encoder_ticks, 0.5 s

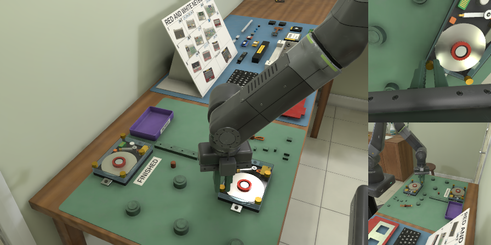R joints -18 35 103 0 42 -102, 470 64 44, 0 0 -100, -87 -50 0, 13. Torso joints 409. Base. Camera 320 574 616, 35 -73 -59, -91 -42 -2
1844,2445,3220,2048,2528,888,13,409,0,0,2048

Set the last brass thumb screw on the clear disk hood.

1844,2445,3220,2048,2528,1673,0,409,0,0,2048
